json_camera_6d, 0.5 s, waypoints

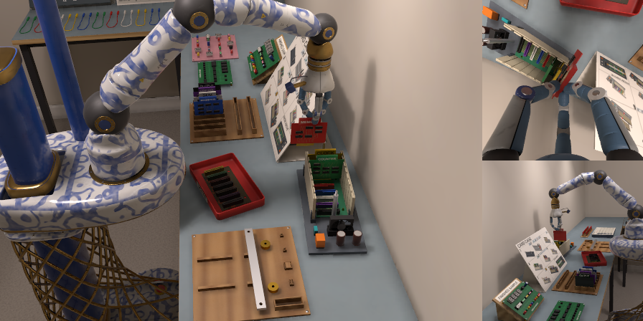R 201 -121 1378, 1 81 58, -3 -58 81, 5, tips 0 -13 147, 7 6 145, -7 6 144. Base. Camera 1003, -3 -78 -63
{"arm": {"position": [0.201, -0.121, 1.378], "rotation": [-0.999, 0.025, -0.020, -0.031, -0.583, 0.812], "gripper": 0.005, "thumb": [0.000, -0.013, 0.147], "index": [0.007, 0.006, 0.145], "middle": [-0.007, 0.006, 0.144]}, "base": [0.000, 0.000, 0.000]}

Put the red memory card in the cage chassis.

{"arm": {"position": [0.255, -0.065, 1.356], "rotation": [-1.000, 0.014, -0.001, -0.009, -0.574, 0.819], "gripper": 0.000, "thumb": [0.000, -0.002, 0.141], "index": [-0.001, -0.001, 0.139], "middle": [0.000, 0.000, 0.140]}, "base": [0.000, 0.000, 0.000]}
